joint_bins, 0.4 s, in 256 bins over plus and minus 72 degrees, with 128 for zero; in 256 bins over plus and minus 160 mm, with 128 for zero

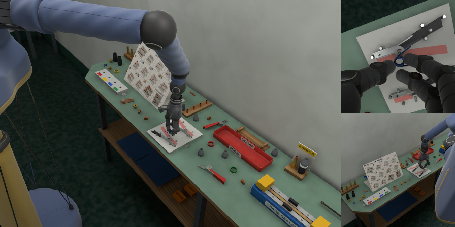R joints 63 103 -109 103 -47 -1 61, 263 -809 76, -4 6 -100, 89 45 -1, 6, tips 0 -16 176, 15 18 178, -15 7 177. Torso joints 908. Base. Camera -939 -1015 1163, 77 14 -63, 20 -98 2

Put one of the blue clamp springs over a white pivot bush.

133 128 119 132 134 118 130 0 128 128 128 128 128 128 128 128 128 133 128 128 128
